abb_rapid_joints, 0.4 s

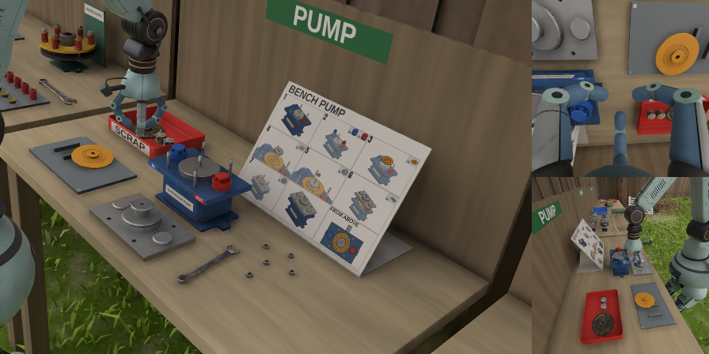R joints -9 11 118 3 43 -54, 392 76 150, 0 6 -100, 50 87 5, 37, tips 0 -26 133, 23 13 132, -23 13 132. Torso joints 287. Base. Camera -324 -1022 758, 64 60 -48, 73 -68 12
MoveAbsJ [-8.9,11.5,118.3,3.1,42.7,-53.7], vmax, fine, tool0;
g_MoveTo 37.0;
Set_thumb [0.0,-26.5,132.7];
Set_index [23.1,12.8,132.2];
Set_middle [-23.1,13.2,132.4];
Set_torso [287.5];
Set_base [0.0,0.0,0.0];

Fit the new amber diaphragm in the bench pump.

MoveAbsJ [-21.2,13.9,118.5,3.6,39.8,-41.9], vmax, fine, tool0;
g_MoveTo 36.9;
Set_thumb [0.0,-26.4,132.8];
Set_index [23.3,12.3,132.1];
Set_middle [-22.5,12.4,132.1];
